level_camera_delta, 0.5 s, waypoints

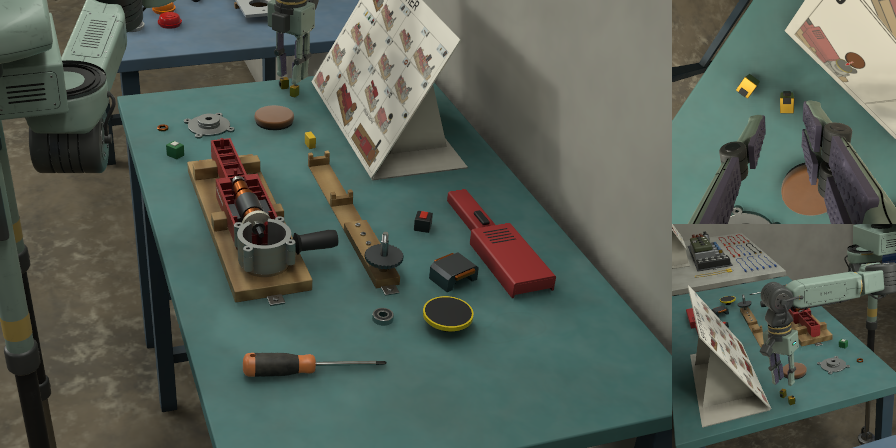R -67 911 1963, 0 100 0, 84 0 -54, 32. Base. Camera 974, 2 55 83, 100 -3 0

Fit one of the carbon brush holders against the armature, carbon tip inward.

R503527499500503500500
